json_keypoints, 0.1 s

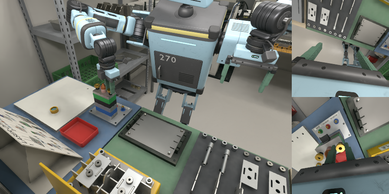R 409 -227 175, -1 0 -100, 38 93 0, 27. L 370 290 343, 0 0 -100, 0 -100 0, 110. Base. Camera 950 191 648, -73 -31 -61, -42 91 3
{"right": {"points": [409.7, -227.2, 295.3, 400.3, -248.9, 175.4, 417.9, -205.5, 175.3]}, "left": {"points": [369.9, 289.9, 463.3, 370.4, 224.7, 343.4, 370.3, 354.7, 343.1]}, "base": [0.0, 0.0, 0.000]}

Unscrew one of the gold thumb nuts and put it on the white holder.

{"right": {"points": [411.0, -226.9, 295.2, 411.5, -236.6, 175.2, 409.7, -216.7, 175.2]}, "left": {"points": [370.5, 290.3, 462.5, 370.9, 225.1, 342.6, 370.8, 355.1, 342.4]}, "base": [0.1, 0.1, 0.000]}
